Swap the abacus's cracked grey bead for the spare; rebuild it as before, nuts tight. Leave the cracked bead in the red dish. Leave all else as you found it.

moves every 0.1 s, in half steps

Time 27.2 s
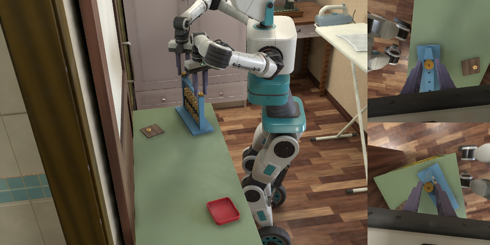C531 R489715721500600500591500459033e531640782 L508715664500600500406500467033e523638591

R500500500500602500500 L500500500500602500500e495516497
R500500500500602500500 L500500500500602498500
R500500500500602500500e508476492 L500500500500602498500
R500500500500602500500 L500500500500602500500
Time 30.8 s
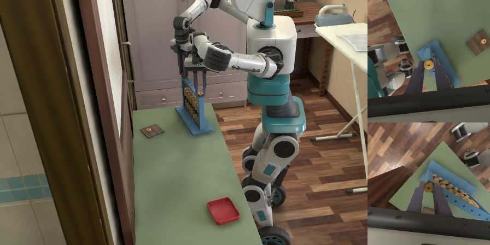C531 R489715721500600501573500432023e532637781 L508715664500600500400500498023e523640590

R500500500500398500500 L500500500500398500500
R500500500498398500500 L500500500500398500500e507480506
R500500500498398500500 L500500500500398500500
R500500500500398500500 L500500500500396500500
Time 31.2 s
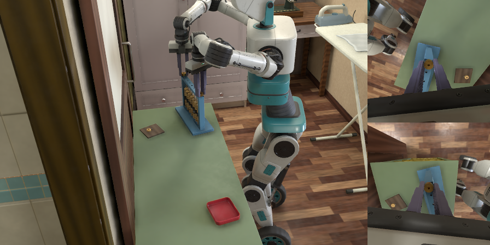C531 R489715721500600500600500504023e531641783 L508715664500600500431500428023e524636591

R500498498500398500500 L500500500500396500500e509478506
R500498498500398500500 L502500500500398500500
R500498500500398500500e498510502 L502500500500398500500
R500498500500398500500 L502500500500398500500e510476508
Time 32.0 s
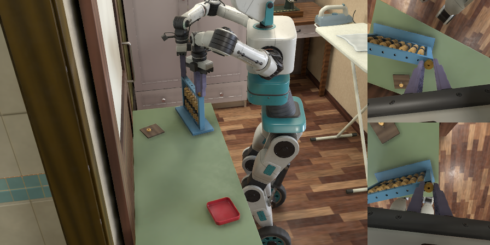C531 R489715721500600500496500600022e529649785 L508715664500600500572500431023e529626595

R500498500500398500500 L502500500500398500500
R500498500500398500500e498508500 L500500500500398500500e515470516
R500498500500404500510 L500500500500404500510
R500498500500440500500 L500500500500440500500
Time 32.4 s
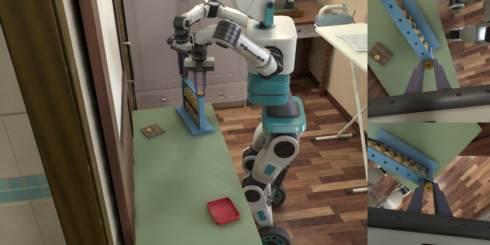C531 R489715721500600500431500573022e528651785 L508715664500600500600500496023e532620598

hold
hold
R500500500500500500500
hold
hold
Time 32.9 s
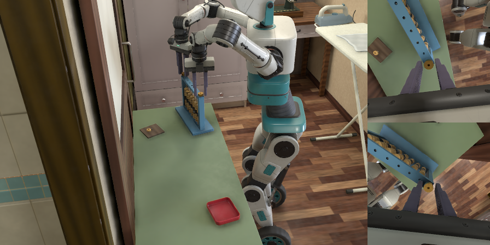C531 R489715721500600500429500570032e528652785 L508715664500600500600500499033e532620598

R502502500500544500500 L500500500500544500500
R502502500500588500500 L500500500500586500500
R500500500500602500500 L500500500500600500500
R500500500500602500500e503484497 L500500500500602500500
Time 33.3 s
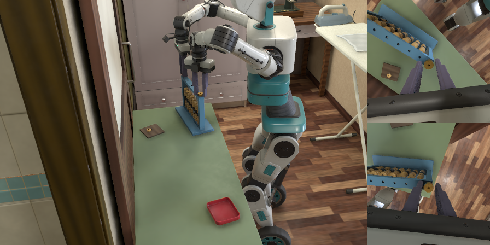C531 R489715721500600500483500599032e529650785 L508715664500600500581500441033e530624596

R500500498500602500500 L500500500500602500500
R500500498500602500500 L500500500500602500500e490520490
R500500500500602500500 L500500502500602500500
R500500500498602500500e505480497 L500500502500602500500
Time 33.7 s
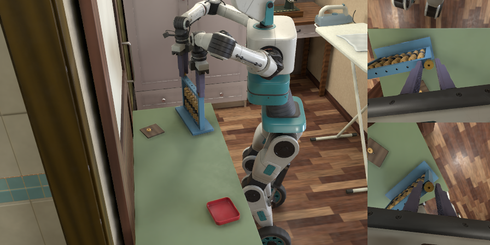C531 R489715721500600500558500582032e529647784 L508715664500600500516500401033e527629593

R500500502498602500500 L500502500500602500500
R500500500500602500500 L500502498500602500500
R500500500500602500500 L500500500500602498500e494518492
R500500500500602500500 L500500500500602500500
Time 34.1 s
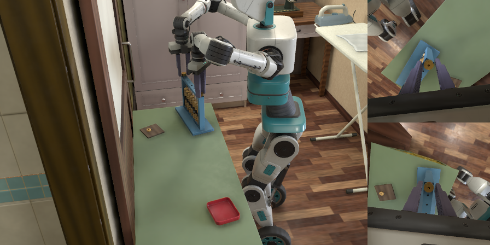C531 R489715721500600500599500517032e530643783 L508715664500600500441500419033e524634592

R500500500500602500500e506480493 L500500500500602500500
R500500500500602500500 L500500500500602500500
R500500500500602500500 L500500500500602498500e495514497
R500500500500602500500 L500500500500602500500
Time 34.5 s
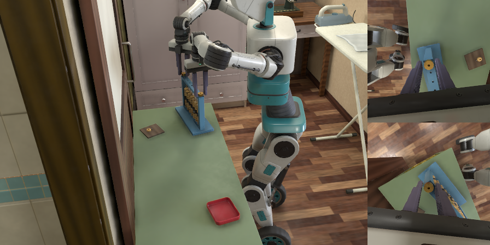C531 R489716721500600501582500442032e532639782 L508715664500600500401500484033e523638591

R500500500500602500500 L500500502500602500500
R500500500500602500500e508476492 L500500500500602500500
R500500500500602500500 L500500500500602500500
R500500500500602500500 L500502500500602500500e494516499
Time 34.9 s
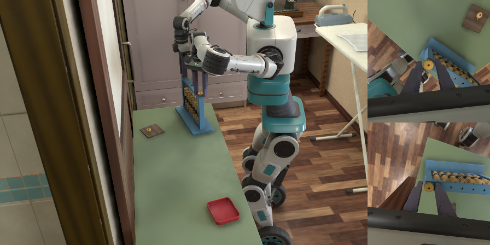C531 R489715721500600500517500401032e533634780 L508715664500600500419500559033e521643590

R500500500500602500500 L500502500500602500500
R500500500500602500500 L500500500500602500500e496512499
R500500498500602500500 L502500498498602500500
R500500500500602500500e512470482 L500500500500602500500
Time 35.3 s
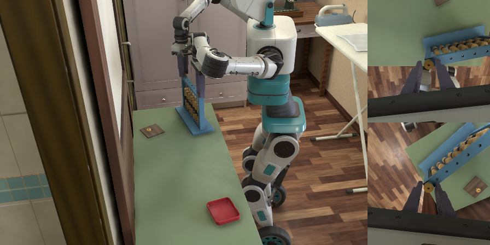C531 R489716721500600500442500418032e535630778 L509715664500600500484500599033e520646590

R500500500500602500500 L500500500500602500500
R500500500500602500500 L500500500500602500500e496512501
R500500500500602500500 L500500500500602500500
R500500500500594500500 L500500500500596500500
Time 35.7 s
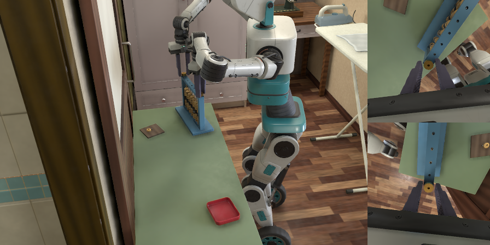C531 R489716721500600499402500483032e538624773 L508715664500600501558500582033e519649589

R500500500500558500500 L500502500498560500500
hold
R500500502500502500500 L500500502500502500500
R500500500500500500468 L500500500500500500467e502494498
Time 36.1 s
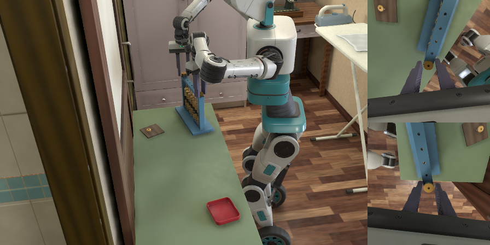C531 R489716721500600499400500500032e538622772 L508715664500600500571500570033e519651590

Le502494498
hold
hold
hold
hold
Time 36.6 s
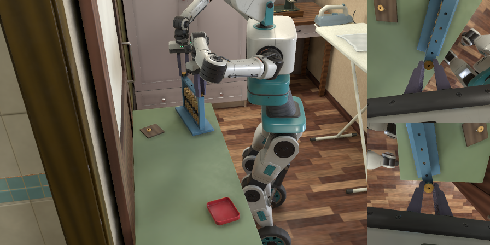C531 R489716721500600500400500500022e538622772 L508715664500600500571500570023e519650590

R500500500500492500500 L500498500500492500500
R500500500500456500500 L500498500500456500500
R500500500500418500500 L500498500500418500500
R500500500500402500500 L500498500500402500500e506482499
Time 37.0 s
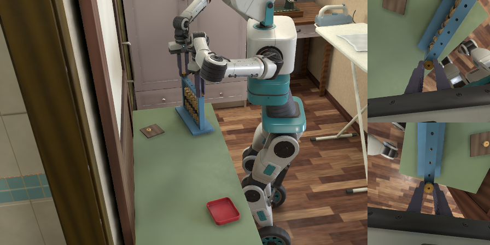C531 R489716721500600500406500467022e537625774 L508715664500600500545500589023e519649590

R500500500500398500500 L500498500500398500500
R500500500500398500500 L500498500500396500500
R500500500500398500500 L500498500500398500500e506484501
R500500500500398500500e493518511 L500498500500398500500
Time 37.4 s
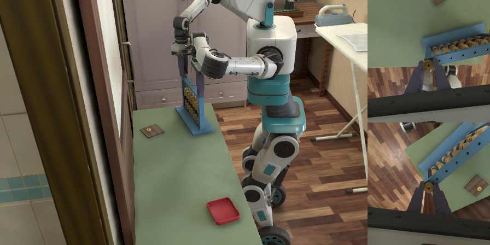C531 R489716721500600500456500410022e535631778 L508715664500600500469500595023e520646590

R500498500500398500500 L500498500500398500500
R500498500500398500500 L500498500500398500500
R500498500500398500500 L500498500500398500500e505484503
R500498500500398500500 L500498500500398500500
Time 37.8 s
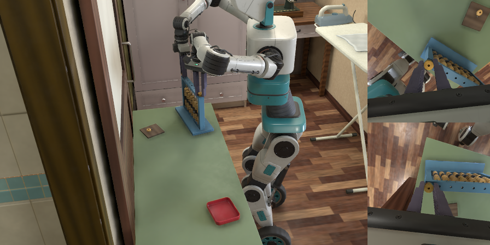C531 R489716721500600500532500405022e533635780 L508715664500600500411500545023e522642590

R500498500500398500500 L500498500500398500500e507480504
R500498500500398500500 L500498500500398500500
R500498500500398500500 L500498500500396500500
R500498500500398500500e497514505 L500498500500396500500e509478506
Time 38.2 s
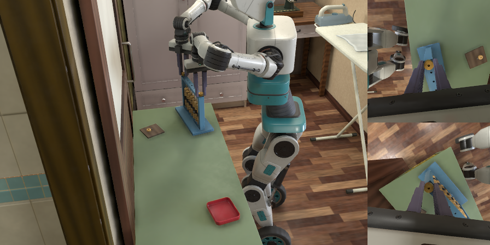C531 R489716721500600501590500456022e531640782 L508715664500600500405500468023e523639590

R500498500500398500500 L500498500500398500500
R500498498500398500500 L500498500500398500500
R500498498500398500500 L500498500498398500500
R500498498498396500500 L500498500500398500500e510476508
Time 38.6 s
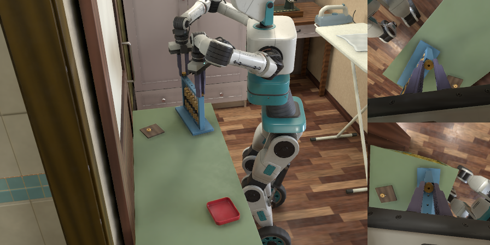C531 R489716721500600501595500532022e530644784 L508715664500600500455500411023e525635591

R500498498498398500500e497512503 L500498500500398500500
R500498498500398500500 L500498500500398500500
R500498498500398500500 L500498500500398500500
R500498498498398500500 L500498500500398500500
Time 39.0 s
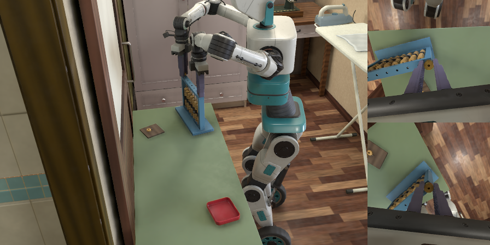C531 R489715721500600500544500590022e529647784 L508715664500600500532500405023e527630593

R500496500500398500500 L500496500500398500500e513470513
R500496500500398500500 L500496500500398500500
R500494500500398500500e498506500 L500494500500398500500
R500494500500398500500 L500494500498398500500
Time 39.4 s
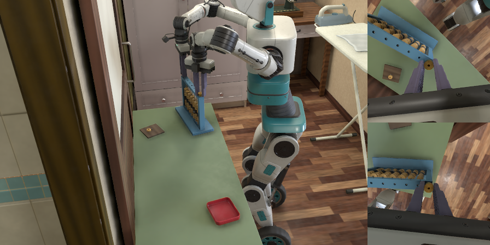C531 R489715721500600500468500595022e529650785 L508715664500600500589500455023e530624595

R502494500500404500500 L500496500500404500500
R502500500500440500500 L500500500500442500500
L502500500500480500500
hold
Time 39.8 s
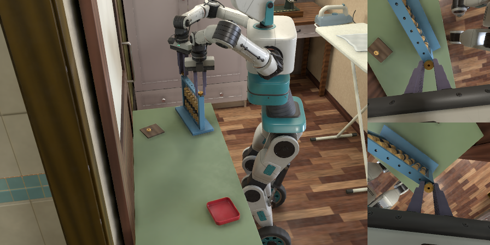C531 R489715721500600500429500570022e528652785 L508714664500600500600500500023e532620597

hold
R500492500 L500492500
R500484500 L500486500
R500482500 L500482500
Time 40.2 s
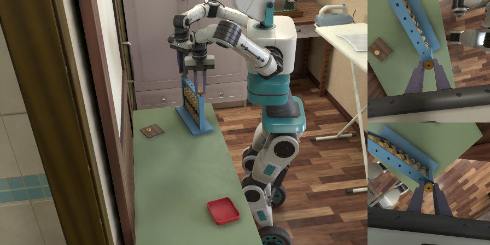C531 R489713721500600500429500571022e528651785 L508713664500600500600500500023e532620597

R500484500 L500484498
R500490500 L500490500
R500496500
hold
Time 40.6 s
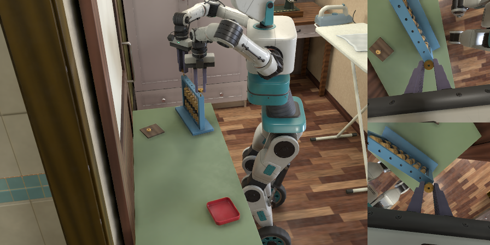C531 R489711721500600500429500571022e529650785 L508710664500600500600500500023e533620597

hold
R498492500500508500500 L496492491
R496486499500522500500 L490486479500502500500
R493490496500548500500 L479488456500506500500
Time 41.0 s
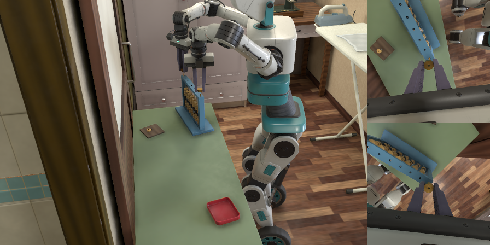C531 R489709721500600500435500576022e529649784 L507709662500600500600500499023e534620595

R487496495500572500500e499484487 L466498433500510500500
R483500494500582500500e499484485 L462522424500514500500e502566435
R485500495500586500500e499488485 L465548429498516500500e488592436
R484500497500588500500e499490485 L476576454498514500500e481582459
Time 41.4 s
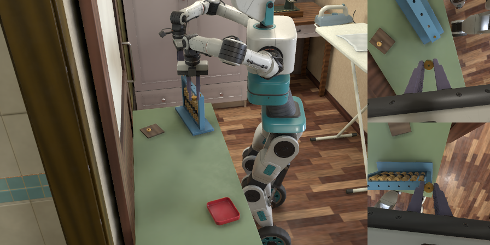C531 R486709720500600500490500599022e528646781 L500714647501600501599500489023e535634581

R482498496500586500500e499490485 L488596479498512502500e476566480
R484498497500586500500e497490485 L495604493500512502500e475562490
R484500497500588500500e499490485 L497604495500512502500e475564492
R483500494500588500500e499490485 L497604495500512502500e478560497
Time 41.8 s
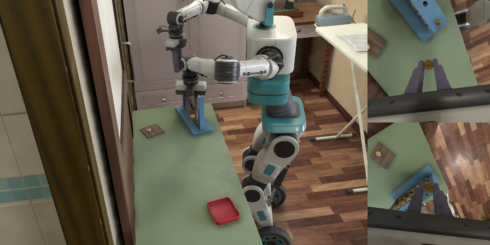C531 R482709719500600500554500584022e528644778 L498736643500600499598500480023e529649578

R485500495500588500500e499490485 L497602495502512500500e482562498
R484498497500586502500e499490487 L499592496502510500500e485552503
R482498496500586502500e499490485 L499582496500508502500e485538505
R484498497500588500500e498490483 L500564500e490536506
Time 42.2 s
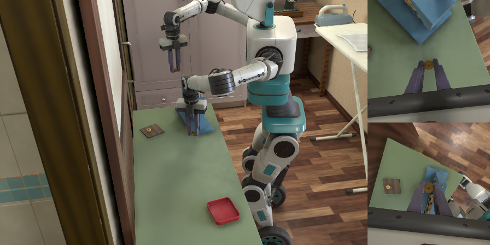C531 R478708718500600500595500533022e528642774 L498757642500600500596500472023e525660579

R484500497500588500500e500492484 L500548500e494536501
R485500495500588500500e500492484 L500532500
R485498495500588502500e500490484 L500518500502500500500
R483500494500586502500e498492481 L500508500
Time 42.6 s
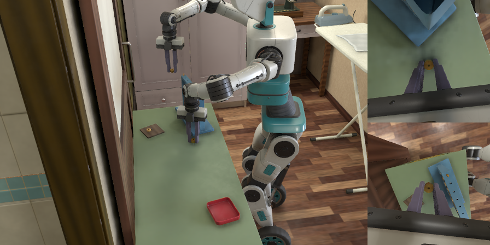C531 R475708717500600500594500466022e527640770 L497765642500600500596500472023e524665580

R483508494500586500500e496500481
R480530496500582500500e494508482
R480556496500572500500e489518483
R482580496500544502500
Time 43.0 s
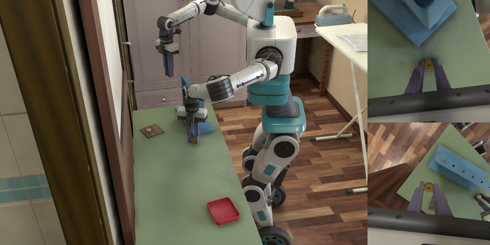C531 R470715716500600500557500418022e526642766 L498765642500600500596500472023e524665580

R485596495500518502500
R486602497
R486602497
R487602495
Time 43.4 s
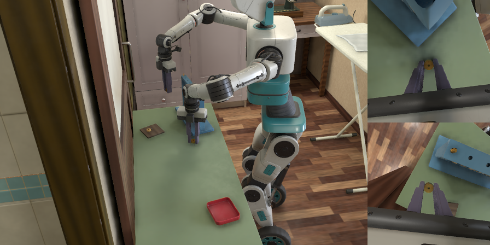C531 R467737715500600500550500413022e522653764 L498765642500600500596500472023e524665580

R489600495
R490590498
R492578498
R494562499
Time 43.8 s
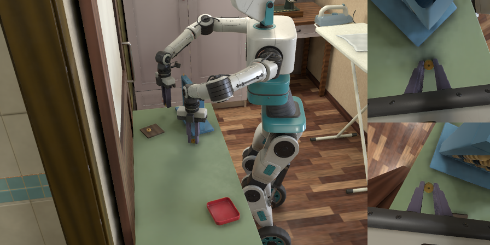C531 R465758714500600500550500413022e520666760 L498765642500600500596500472023e524665580

R498546500
R500530500
R500518500500500500515 L500500500500500500514
R500508500
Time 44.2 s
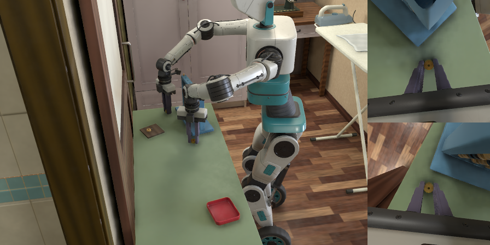C531 R465765714500600500550500413022e519671758 L498765642500600500596500472023e524665580

R500502500
hold
hold
hold
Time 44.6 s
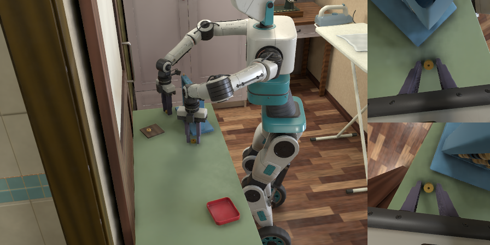C531 R465766714500600500550500414037e519671758 L498765642500600500596500472037e524665580

hold
hold
R500488500 L500488500
R500472500 L500470500
R502450502 L500448500
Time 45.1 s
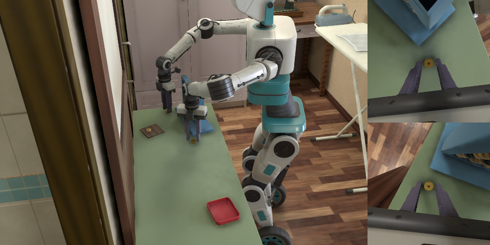C531 R465761714500600500550500414037e519669759 L498761642500600500596501472037e525664579

R503430505500502500504 L500428500500500500508
R505412507e506440518 L500410500
R508404508e510436519 L500400500
R508400510e513440517 L500396500
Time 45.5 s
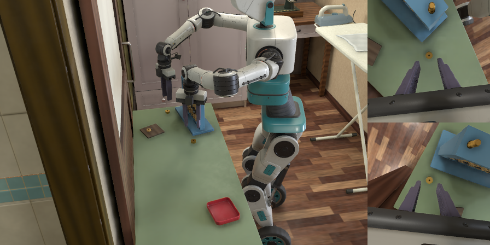C531 R466741716499600500549501413041e521657763 L497740642499600501596501472045e529658576

R506400510 L502396502498504498500
R506398510 L500398508498514498500
R508400512500498498500 L500400518500526500500e498458516
R512404519500490498500 L500412535500548500500e486458528
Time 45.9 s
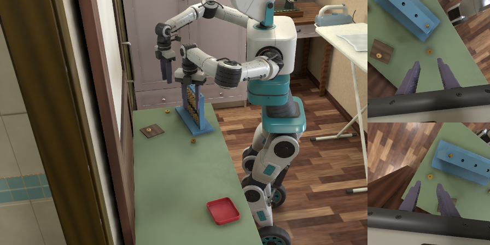C531 R468719718500600500551500414041e524645766 L498717645499600500590501457045e531650577

R520410529500478498500 L501428549498570500500e473462539
R534438551500452500500 L501454558498582500500e465472546
R546468568500430500500 L501478562500588498500e465482546
R552488577500420498500 L501494562500588498500
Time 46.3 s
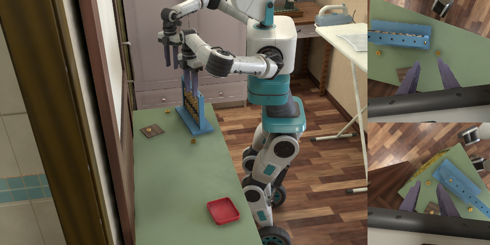C531 R476707730499600500581501442041e531638779 L498709658500600500547500412045e524643586

R554498578500416498500 L501500562500588500500
R554502578500414498500 L501502560502588500500
R553502575500416498500 L501500560502588500500
R546502568500424498500 L501502560500588500500
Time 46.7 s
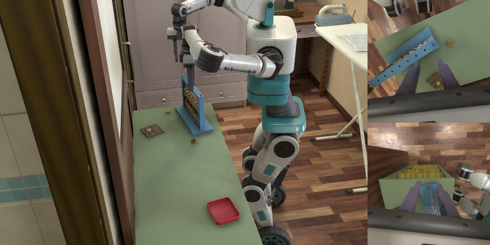C531 R488707747499600500600501502041e541640798 L498709671500600500481500402045e516644597

R539502556500438498500e540510550 L501502562500588500500
R528502539500456498500 L501502562502588500500e476500552
R516500522500474498500 L501500558502588500500
R508500510502488498500 L502500556502584500500
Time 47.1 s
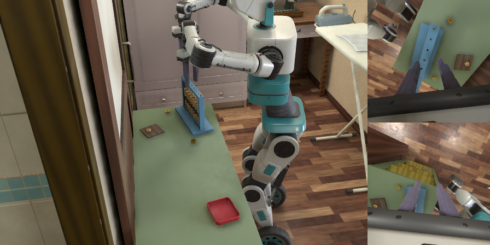C531 R493707755500600500595500531041e548642807 L499709685500600500424500435045e510644609

L501502551500576500500
R500500500500500500500 L500502537500556500500
L501500523502534500500
L500500510502516500500
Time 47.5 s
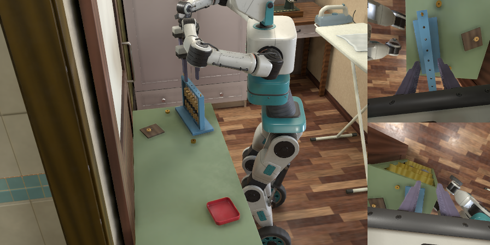C531 R494707755500600500595500532041e548642807 L499709692500600500405500468045e507646617

L499500504
L500500502500500500500
hold
L500502498500500500492
